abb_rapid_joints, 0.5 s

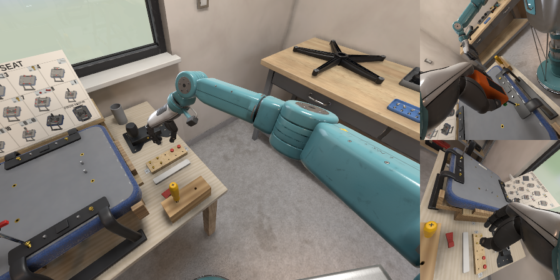R joints 76 0 -75 49 90 -60 -41, 543 79 293, 0 0 -100, 14 99 0, 26, tips 15 26 124, 24 67 126, 6 67 125. L joints 112 110 -104 118 115 -72 -55, 293 423 387, 0 0 -100, -50 87 0, 35, tips 15 -21 124, 23 -71 125, 6 -72 125. Torso joints 390. Base. Camera 120 -11 744, 66 -9 -75, -14 -99 0
T_ROB_R: MoveAbsJ [76.1,-0.1,-75.1,49.2,90.2,-59.6,-41.3], vmax, fine, tool0;
T_ROB_R: g_MoveTo 25.7;
T_ROB_R: Set_thumb [14.9,26.4,124.1];
T_ROB_R: Set_index [23.9,67.3,125.7];
T_ROB_R: Set_middle [6.2,67.0,125.5];
T_ROB_L: MoveAbsJ [111.9,109.9,-104.3,117.9,115.3,-72.3,-54.9], vmax, fine, tool0;
T_ROB_L: g_MoveTo 35.2;
T_ROB_L: Set_thumb [14.6,-21.4,124.0];
T_ROB_L: Set_index [23.3,-71.5,125.4];
T_ROB_L: Set_middle [5.5,-71.8,125.3];
Set_torso [389.8];
Set_base [0.0,0.0,0.0];

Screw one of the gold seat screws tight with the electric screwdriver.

T_ROB_R: MoveAbsJ [76.0,-0.1,-75.1,49.2,90.2,-59.6,-41.3], vmax, fine, tool0;
T_ROB_R: g_MoveTo 25.2;
T_ROB_R: Set_thumb [15.0,26.4,124.0];
T_ROB_R: Set_middle [6.1,66.3,125.5];
T_ROB_L: MoveAbsJ [111.5,110.7,-104.3,118.7,115.0,-72.0,-55.1], vmax, fine, tool0;
T_ROB_L: g_MoveTo 20.5;
T_ROB_L: Set_thumb [18.0,-61.5,108.0];
T_ROB_L: Set_index [20.9,-46.7,117.3];
T_ROB_L: Set_middle [5.3,-49.1,116.1];
Set_base [0.1,0.0,0.0];
